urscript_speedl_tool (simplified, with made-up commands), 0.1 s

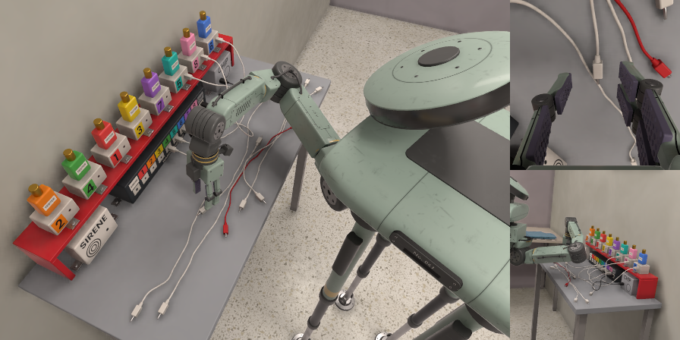R -139 827 537, -12 99 -11, 70 0 -71, 51. Base. Camera 894, 0 80 60, 100 0 0

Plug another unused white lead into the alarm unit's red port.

speedl(in_tool([0.061, 0.002, 0.033, 0.00, 0.00, -0.09]), a=5)
rq_move(202)
set_base([0.000, 0.000, 0.00])
